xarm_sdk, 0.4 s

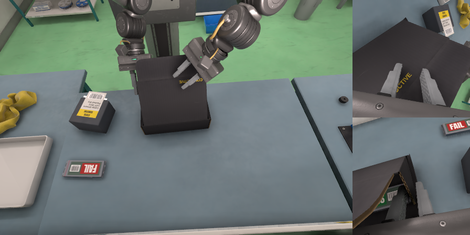R 498 -56 130, 69 0 -72, -1 -100 -1, 18. L 520 91 200, 0 -64 -77, -71 -54 45, 34. Base. Camera 879 79 614, -48 -2 -88, 5 100 -5
right.set_servo_cartesian([497.7, -56.0, 129.7, -179.0, -43.7, -1.1])
right.set_gripper_position(140)
left.set_servo_cartesian([519.8, 90.9, 200.0, 149.3, -27.1, -37.5])
left.set_gripper_position(263)
base.move(0.0, 0.0, 0.0)

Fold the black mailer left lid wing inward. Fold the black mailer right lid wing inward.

right.set_servo_cartesian([484.5, -82.1, 145.2, -171.5, -43.3, -6.5])
right.set_gripper_position(240)
left.set_servo_cartesian([519.5, 91.1, 199.8, 149.4, -27.2, -37.6])
base.move(0.1, 0.0, 0.0)
